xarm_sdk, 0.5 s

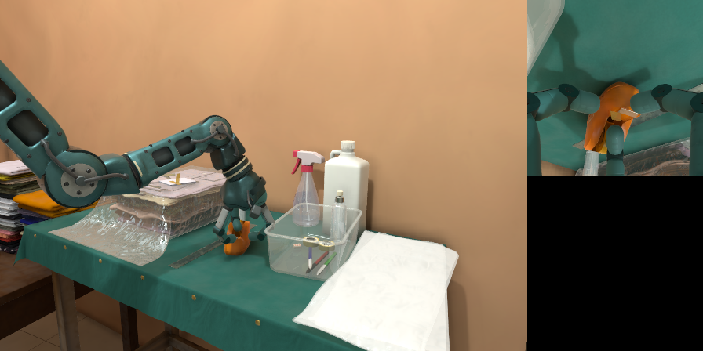R 568 -153 42, 16 20 -97, -38 92 12, 34, tips 0 -25 136, 22 13 137, -22 13 137. Camera -76 -643 351, 81 54 -21, 55 -83 0
arm.set_servo_cartesian([568.5, -152.6, 41.8, 172.7, 12.9, -159.0])
arm.set_gripper_position(198)
arm.move_thumb(0.0, -25.3, 136.3)
arm.move_index(22.0, 12.7, 136.6)
arm.move_middle(-22.3, 12.9, 136.6)

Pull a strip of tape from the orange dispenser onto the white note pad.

arm.set_servo_cartesian([567.8, -153.8, 32.4, 172.7, 12.8, -158.9])
arm.set_gripper_position(201)
arm.move_thumb(0.0, -25.1, 136.5)
arm.move_index(21.8, 13.1, 136.5)
arm.move_middle(-22.4, 12.9, 136.5)
